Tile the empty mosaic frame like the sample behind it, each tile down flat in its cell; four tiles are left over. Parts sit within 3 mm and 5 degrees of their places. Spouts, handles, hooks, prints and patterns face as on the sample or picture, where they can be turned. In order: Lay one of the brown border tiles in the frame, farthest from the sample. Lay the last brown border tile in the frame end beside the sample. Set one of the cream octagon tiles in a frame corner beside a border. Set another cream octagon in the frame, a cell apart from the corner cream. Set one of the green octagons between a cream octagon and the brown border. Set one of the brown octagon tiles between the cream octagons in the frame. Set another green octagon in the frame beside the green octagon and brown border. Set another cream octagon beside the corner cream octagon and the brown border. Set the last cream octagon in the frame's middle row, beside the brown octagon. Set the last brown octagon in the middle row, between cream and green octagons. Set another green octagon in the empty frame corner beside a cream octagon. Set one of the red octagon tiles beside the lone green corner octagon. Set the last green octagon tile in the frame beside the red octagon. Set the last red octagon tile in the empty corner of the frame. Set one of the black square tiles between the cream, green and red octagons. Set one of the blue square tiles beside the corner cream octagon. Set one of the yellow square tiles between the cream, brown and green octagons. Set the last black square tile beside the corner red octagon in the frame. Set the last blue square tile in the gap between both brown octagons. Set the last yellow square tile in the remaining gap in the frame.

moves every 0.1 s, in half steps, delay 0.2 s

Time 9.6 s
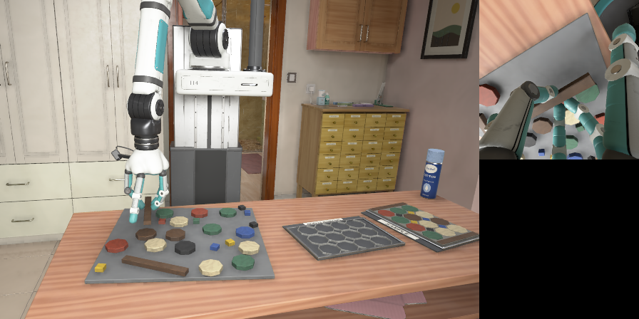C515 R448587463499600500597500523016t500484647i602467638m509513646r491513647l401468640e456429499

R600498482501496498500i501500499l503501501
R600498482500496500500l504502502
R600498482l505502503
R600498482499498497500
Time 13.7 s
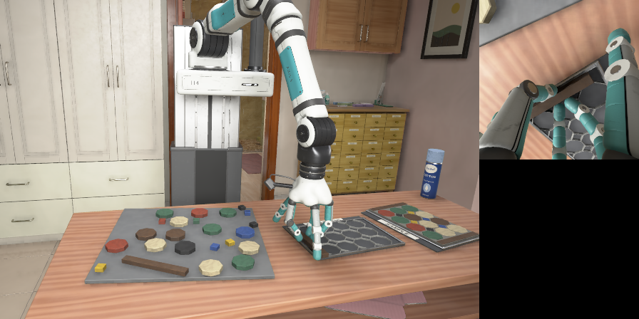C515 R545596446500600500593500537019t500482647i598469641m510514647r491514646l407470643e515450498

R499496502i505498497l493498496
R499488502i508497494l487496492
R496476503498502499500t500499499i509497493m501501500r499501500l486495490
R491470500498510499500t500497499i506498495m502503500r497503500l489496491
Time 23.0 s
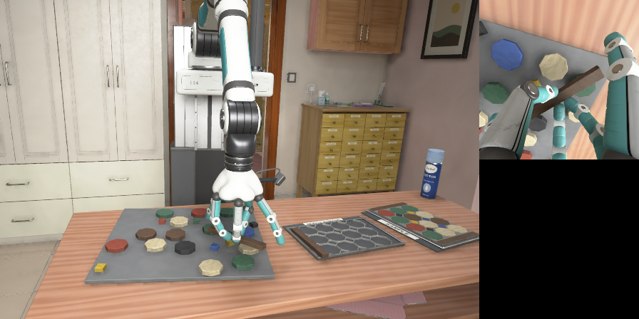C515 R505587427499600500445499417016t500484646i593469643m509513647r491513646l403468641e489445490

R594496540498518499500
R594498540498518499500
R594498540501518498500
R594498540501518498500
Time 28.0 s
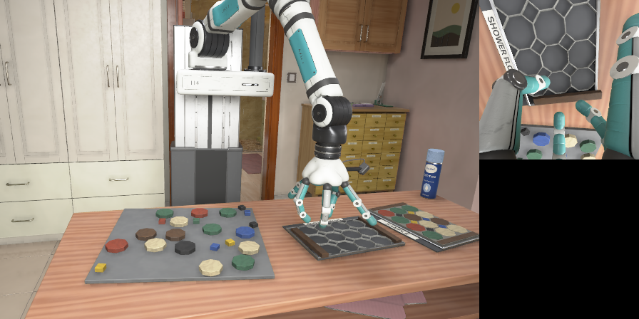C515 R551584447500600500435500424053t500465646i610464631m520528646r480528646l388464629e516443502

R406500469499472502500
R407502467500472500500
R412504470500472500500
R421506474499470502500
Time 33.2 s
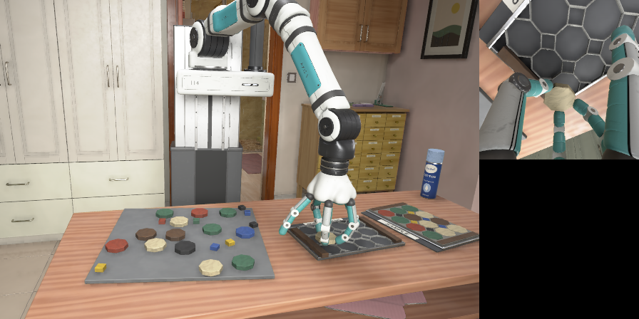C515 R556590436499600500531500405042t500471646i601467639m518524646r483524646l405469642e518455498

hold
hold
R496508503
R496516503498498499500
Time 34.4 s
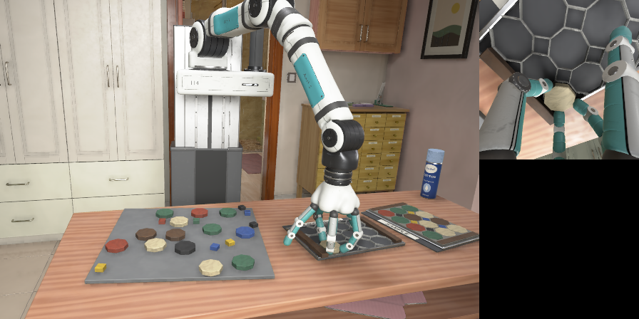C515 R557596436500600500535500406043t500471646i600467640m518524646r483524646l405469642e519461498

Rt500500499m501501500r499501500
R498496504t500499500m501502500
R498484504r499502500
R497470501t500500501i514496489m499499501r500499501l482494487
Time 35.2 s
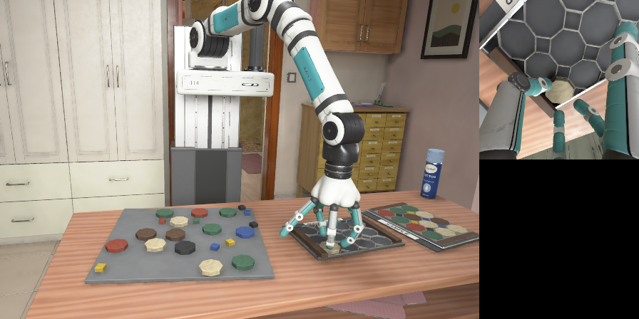C515 R557592436500600500532500405044t500470647i606465635m518525647r482525647l392465633e518457498

R492486503500536500500t500504500m497496500r503496500
R491488504500536500500t500503499i504499496m498498499r502497499l501500500
R489490508500536500500t500501500i505499496m499499500r501499500l500501500
R487490507500536500500t500501500m499499500r501499500
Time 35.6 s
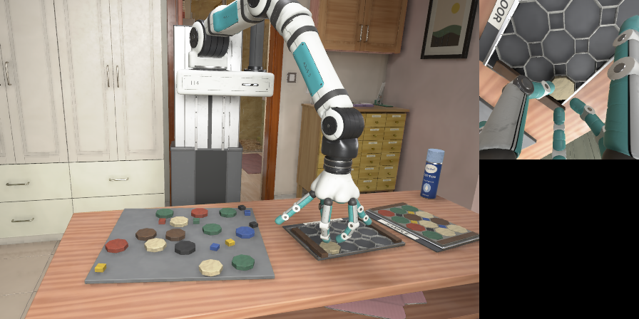C515 R556589437500600500508500400032t500476646i608464633m514520647r486520647l387463629e518454499

R487492507500536500500t500504498i502500498m498497498r502497498l503501503
R487494507498536499500t500501500i503499497m500499500r501499500l500499500
R487496507498538499500t500499501i503499497r500500501l499499499
R486496509500538500500i503499497m501501501r499501501
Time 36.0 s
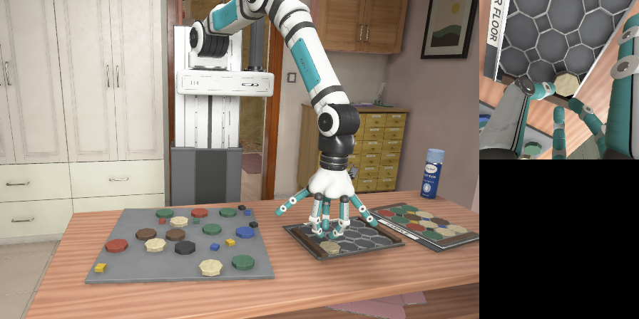C515 R554588438500600500480500402027t500479646i610464632m513518646r487518646l388464630e517452499

R487496507500536500500i504499496
R487498507500536500500
R486500509500536500500
R486500509500536500500
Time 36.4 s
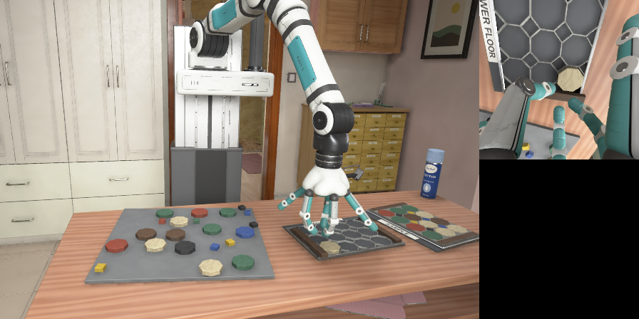C515 R552587439500600500453499412028t500478647i610465632m513518646r487518647l387463629e516449499

R485498508500536500500
R486498506500536500500
R487500507500536500500
R487500507500536500500
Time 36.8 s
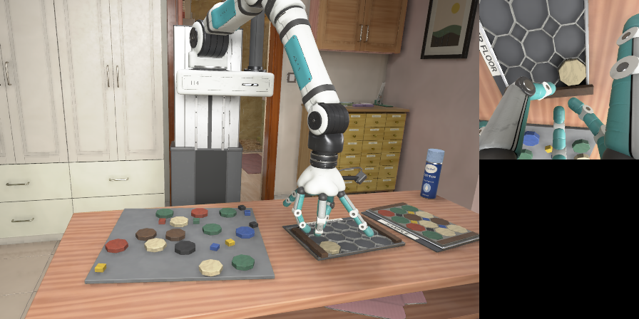C515 R549588441500600500430500428028t500478647i611465631m513518646r487518647l387463629e515448499

R487500507498536499500
R488498505498536499500
R491498504500530500500
R494500503501520498500
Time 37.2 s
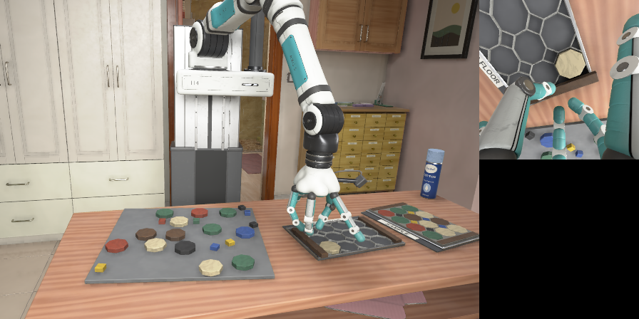C515 R547588442500600499412499453028t500478647i611465631m513518646r487518647l387463629e514447499

R496500503500510500500
R498498504500504500500
hold
hold
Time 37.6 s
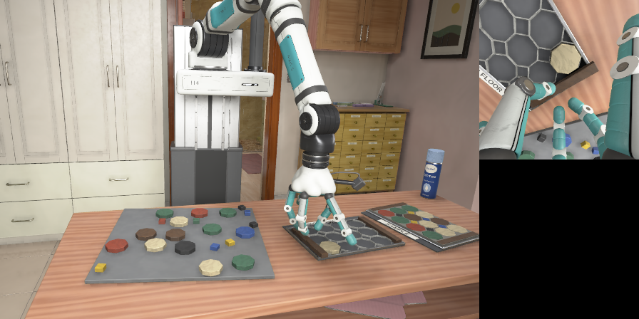C515 R546588442500600500406500466028t500478647i611465631m513518646r487518647l387463629e514447499

R499514502500498500500
R500528500
R499530502
R497522501
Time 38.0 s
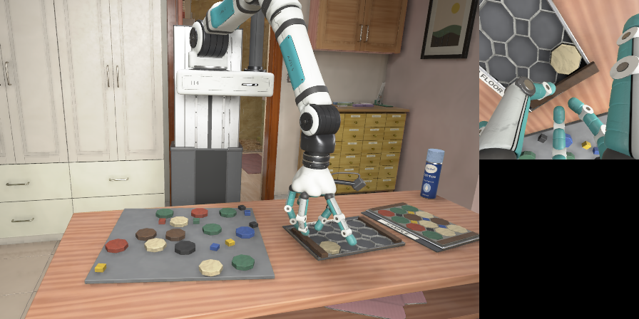C515 R546590442500600500406500465028t500478647i611465631m513518646r487518647l387463629e514448499

R497514501
R497508501
R499502502
hold
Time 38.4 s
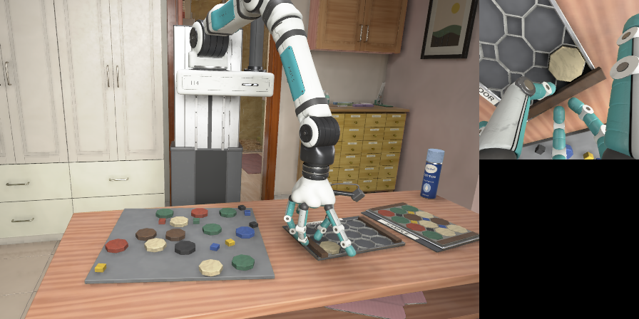C515 R546595442500600500406500465028t500478647i611465631m513518646r487518647l387463629e515452497

Rt500502500i502499498m499499500
Rt500505500m497496500
Rt500505500
Rt500505500m501500500
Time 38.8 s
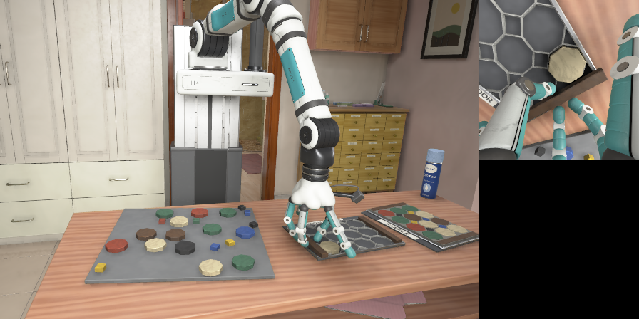C515 R546596442500600500406500465027t500480647i611464631m513518647r487518647l387463629e515453497

Rt500505500
Rt500501500m499498500
Rt500503497i500500499m497495498r502497498l503501502
Rt500502498i498500501r502497499l505502504
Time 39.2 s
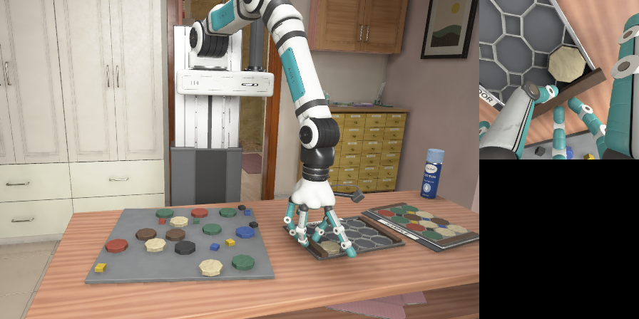C515 R546596442500600500406500465024t500484647i611464631m513518647r487518647l387463629e515453497

Ri497501502l506502505
R498492504t500502499i498500502m497496498l505502504
R496486503t500502499m499498499l504501504
R495482506l504501503
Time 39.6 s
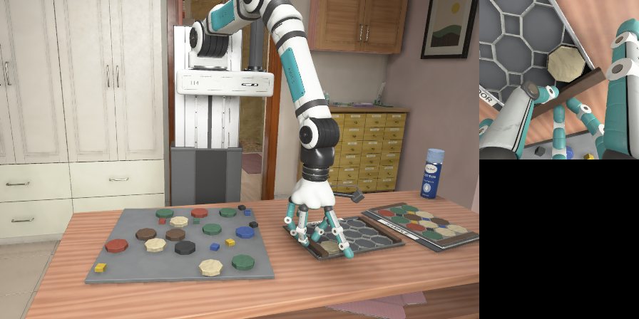C515 R546595442500600500406500465019t500485646i605466636m511515646r489516646l393465634e515452497

R493484512i501500499m500499500l505501503
R493488512l502501501
R494494511t500500502i507498494m500500501r501499501l490497492
Rt500501502m498498501r502498501
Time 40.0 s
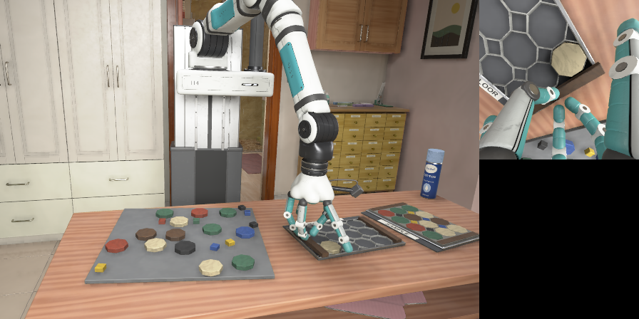C515 R545593444500600500406500465016t500487645i606465635m510513645r489515646l398467638e514450498

Rr502497501
Rm497497500r503496500
Rt500498500m500500501r501498500
R490488488t500494500m503503500r499502500
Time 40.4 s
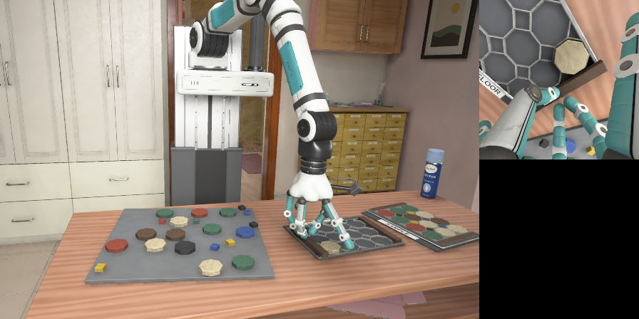C515 R545592444500600500406500465013t500487647i612463630m508512647r490513647l388464630e514448498

R484478467t500495500m503503500
R493476449
R511484440r499501500
R520494436
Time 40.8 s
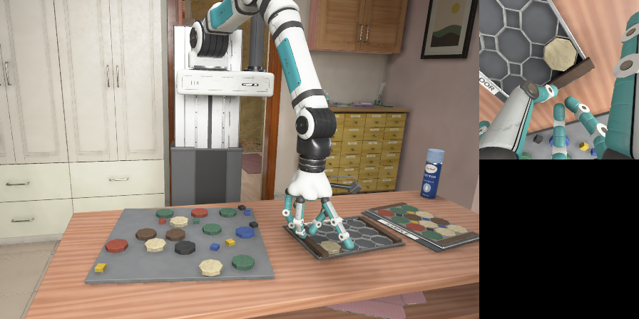C515 R543590439500600500406500465018t500483647i613463629m510514647r490514647l388463629e513448498

R524502433
R519512447
R511520465
R505522482
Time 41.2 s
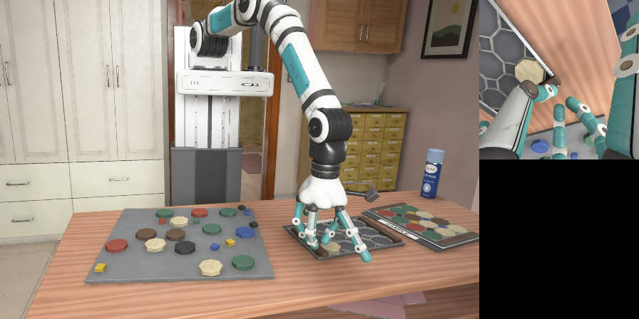C515 R548589425500600500406500465019t500482647i613463629m511514647r490514647l388463629e512458494

R501520494
R498514504
R496508507
R495502509
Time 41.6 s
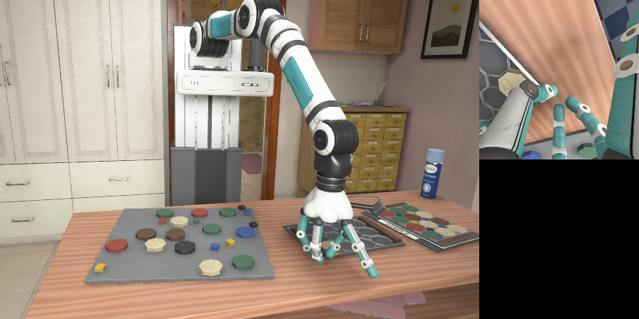C515 R549595421500600500406500465019t500482647i613463629m511514647r490514647l388463629e513468493

R493498512
R494496515
R495498513
R494498511
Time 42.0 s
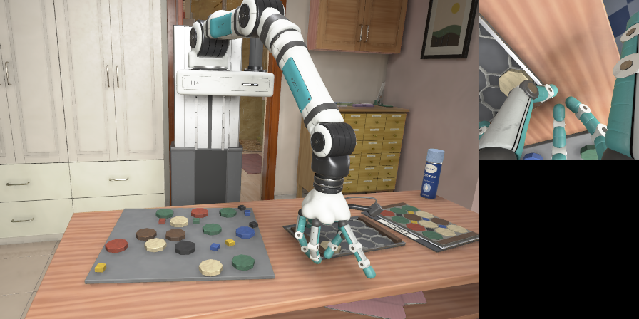C515 R549595423500600500406500465019t500482647i613463629m511514647r490514647l388463629e513467493

R495496509
R496496507
hold
R497492501
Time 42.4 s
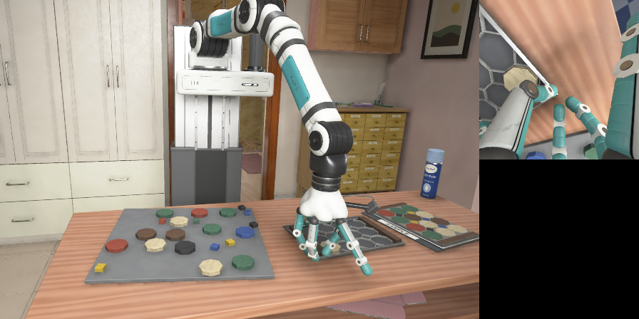C515 R548595425500600500406500465019t500482647i613463629m511514647r490514647l388463629e513465493

R497486501
R497478501
R499472502
R499478502
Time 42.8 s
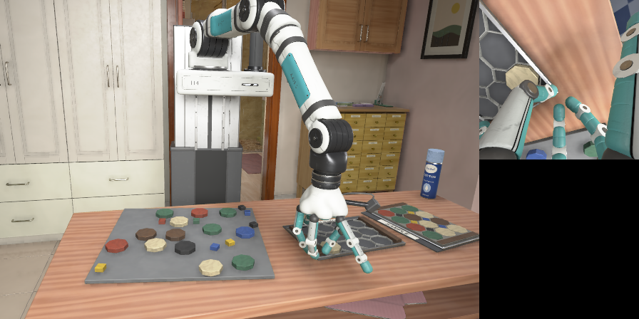C515 R548594425500600500406500465019t500482647i613463629m511514647r490514647l388463629e513464494

hold
hold
R497486501
R494476499t500496500m502503500r498503500
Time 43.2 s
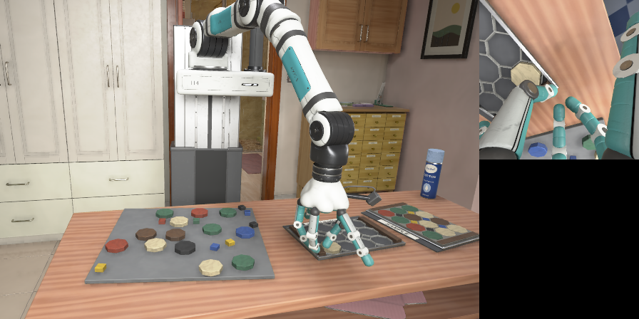C515 R548590425500600500406500465019t500482647i613463629m511514647r490514647l388463629e513461494

R475472496500498500500t500493500m504506500r496506500
R453476491t500490500m506509500r494508500
R428480482500496500500t500489500m507510500r493509500
R411490480500494500500t500489500m507509500r493509500
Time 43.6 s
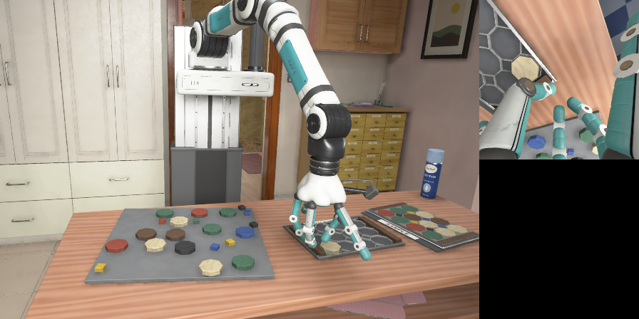C515 R545586424500600500407500464028t500477647i613463629m513518646r487518647l388463629e511457494

R406494478500494500500
R404496477500494500500
R404498477500494500500
R406500478500494500500m500501500
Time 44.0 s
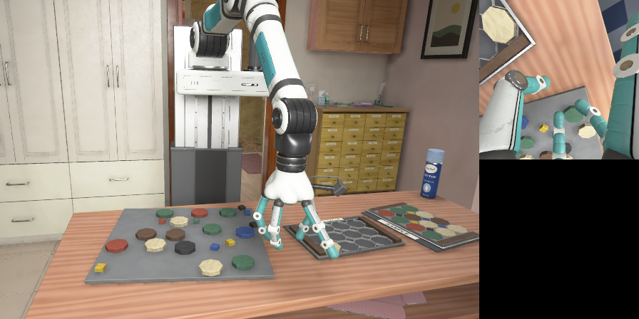C515 R526584419500600500408500461052t500465647i613463629m520527646r480527647l388463629e502453491

R406500478500494500500
R407502479500492500500
R415504480500494500500
R429506485500494500500
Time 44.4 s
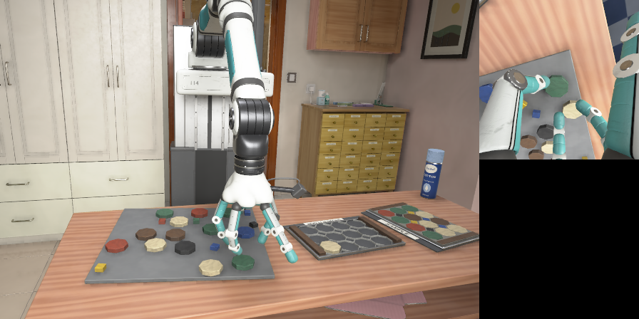C515 R503585413500600500411501455054t500465647i613463629m520528647r479528647l388463629e488454487

R447508488499494502500
R465506493
R483502498
R493498501500500500500
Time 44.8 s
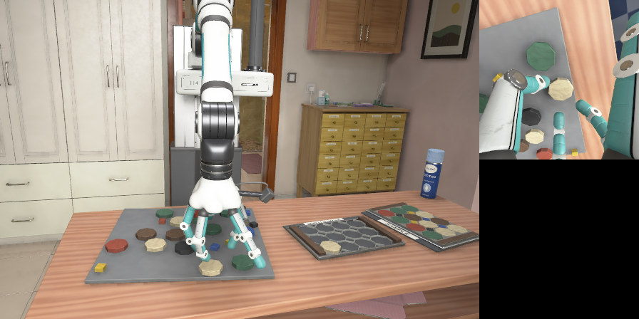C515 R491587410500600500412500452054t500465647i613463629m520528647r479528647l388463629e482456486

hold
hold
R499518502
R498536504
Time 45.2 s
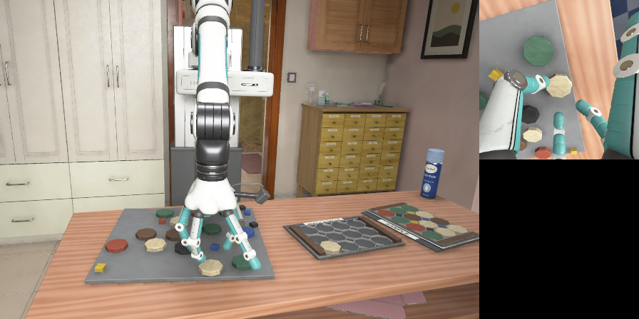C515 R490587410500600500412500452054t500465647i613463629m520528647r479528647l388463629e482456486

R498538504
R499528502
R499516502
R499508502
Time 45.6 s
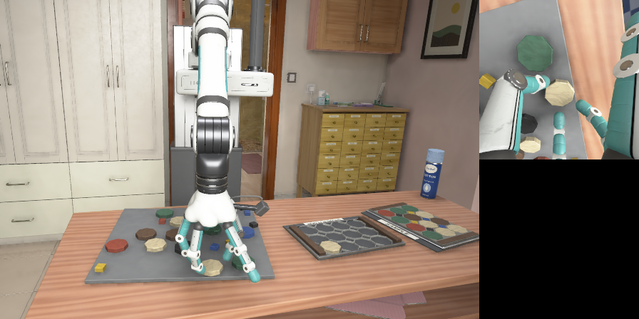C515 R490594410500600501412500452054t500465647i613463629m520528647r479528647l388463629e482461485

hold
hold
Rt500502500m499499500r501499500
Rt500505500m497496500r503496500
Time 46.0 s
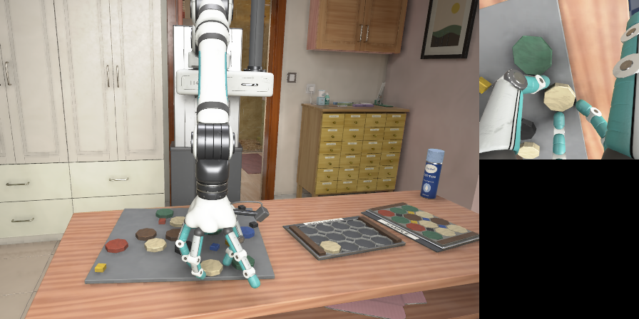C515 R490596410500600500412500452054t500465647i613463629m520528647r479528647l388463629e482464484

Rt500505500
Rt500505500m497496500r503496500
Rt500505500m497496500r503496500
Rt500502499m499499499r501499499
Rt500505497i498501502m498497498r503497498l503501503
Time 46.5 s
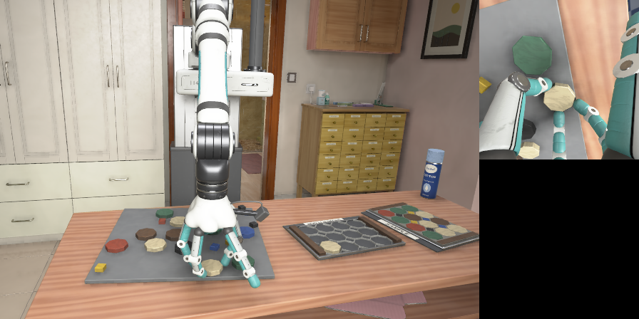C515 R490596410500600500412500452045t500470647i613463629m518525647r482525647l388463629e482464484

Ri495502505l506502505
Rt500505498i493502506m497496498r503496498l506502505
R499488502i494502505l506502505
R501476503i495501504l506502505
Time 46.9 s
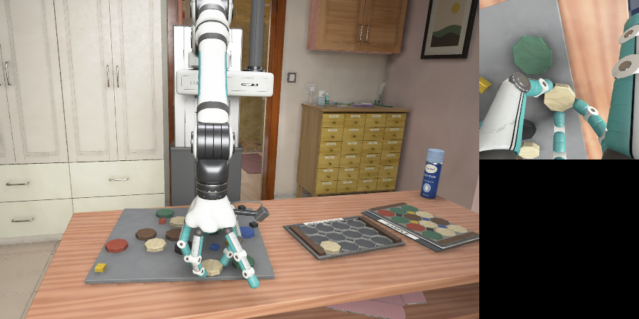C515 R490596410500600500412500452042t500471646i610464632m517524646r483524646l392465633e482464484

R514466507500490500500i495501503m497496499l506502505
R532464517500480500500
R557468525500472500500i497501502l501500500
R576476531500468500500i495502503l498500499
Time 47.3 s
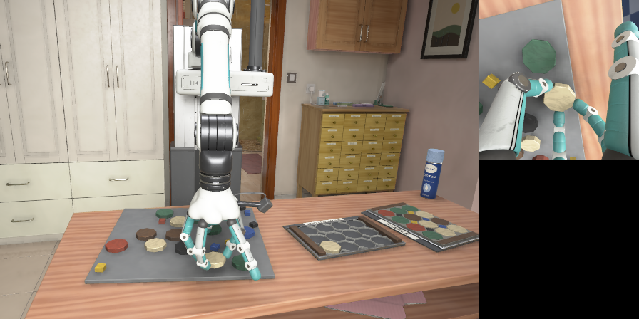C515 R493591411500600500415500447042t500471646i602466638m517524646r483524646l398467638e483460485

R584486533500464500500
R585494536500464500500
R585498536501464498500i497501502
R585498536501464498500
